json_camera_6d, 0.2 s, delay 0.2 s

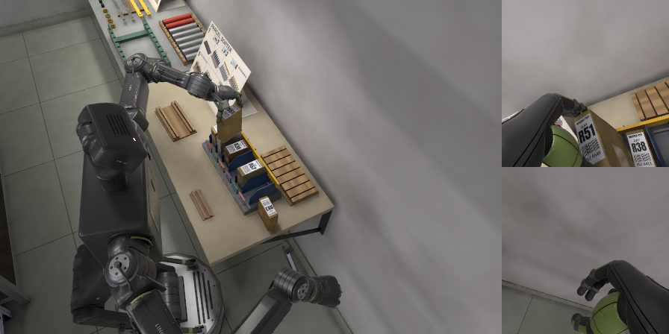R 193 358 1059, 0 58 81, 98 -17 12, 26, tips 15 26 125, 24 67 125, 6 67 125, -10 40 66, -22 39 59. L -80 -206 1405, 1 55 84, -70 61 -39, 94, tips 15 8 124, 24 -102 126, 6 -101 126, -10 -42 56, -22 -41 51. Base. Camera 1326, 1 -59 -81
{"right": {"position": [0.193, 0.358, 1.059], "rotation": [-0.213, -0.793, 0.571, 0.977, -0.174, 0.123], "gripper": 0.026, "thumb": [0.015, 0.026, 0.125], "index": [0.024, 0.067, 0.125], "middle": [0.006, 0.067, 0.125], "ring": [-0.010, 0.040, 0.066], "little": [-0.022, 0.039, 0.059]}, "left": {"position": [-0.080, -0.206, 1.405], "rotation": [0.717, 0.577, -0.391, -0.696, 0.605, -0.386], "gripper": 0.094, "thumb": [0.015, 0.008, 0.124], "index": [0.024, -0.102, 0.126], "middle": [0.006, -0.101, 0.126], "ring": [-0.010, -0.042, 0.056], "little": [-0.022, -0.041, 0.051]}, "base": [0.000, 0.000, 0.000]}

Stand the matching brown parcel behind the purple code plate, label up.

{"right": {"position": [0.193, 0.358, 1.059], "rotation": [-0.213, -0.794, 0.570, 0.977, -0.174, 0.123], "gripper": 0.026, "thumb": [0.015, 0.026, 0.124], "index": [0.024, 0.068, 0.125], "middle": [0.006, 0.067, 0.125], "ring": [-0.010, 0.040, 0.066], "little": [-0.021, 0.039, 0.059]}, "left": {"position": [-0.041, -0.122, 1.385], "rotation": [0.502, 0.706, -0.500, -0.864, 0.429, -0.262], "gripper": 0.079, "thumb": [0.015, -0.007, 0.127], "index": [0.023, -0.093, 0.128], "middle": [0.006, -0.093, 0.126], "ring": [-0.010, -0.042, 0.056], "little": [-0.021, -0.041, 0.052]}, "base": [0.000, 0.000, 0.000]}
